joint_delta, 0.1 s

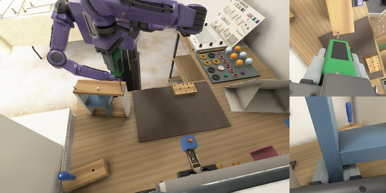R joints 63 1 56 94 -71 122 77, 452 88 101, 98 18 0, 18 -98 0, 20. L joints 123 51 89 105 63 138 84, 434 203 439, 2 0 -100, -98 19 -2, 46. Torso joints 823. Base. Camera 791 418 799, -54 -15 -83, -25 97 -2

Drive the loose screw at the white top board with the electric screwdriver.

R502502500504501498501480 L485502498503503490503490 T499
